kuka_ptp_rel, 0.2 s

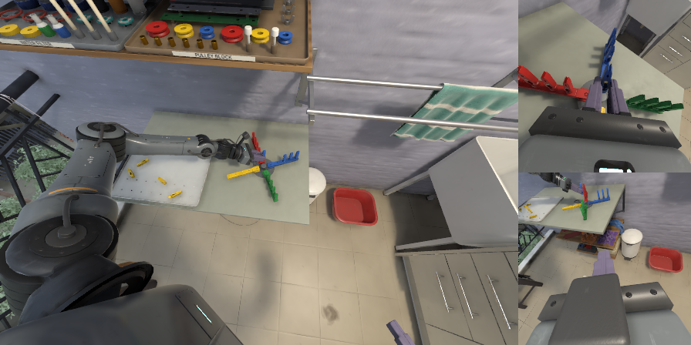R joints -16 114 -56 128 35 27 58, 310 -327 229, 49 76 -43, 84 -55 0, 0. L joints 47 67 -85 92 -3 5 -105, 563 315 96, 65 -50 -57, -53 -84 13, 15. Torso joints 513. Base. Camera 209 40 806, 35 29 -89, 63 -77 0

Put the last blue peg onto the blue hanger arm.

R: PTP_REL {A1 -0.03, A2 -0.02, A3 -0.03, A4 0.03, A5 0.01, A6 -0.02, A7 -0.05}
L: PTP_REL {A1 -1.71, A2 -8.07, A3 0.25, A4 -6.84, A5 6.80, A6 -1.09, A7 -5.07}
L: GRIP(0.0)
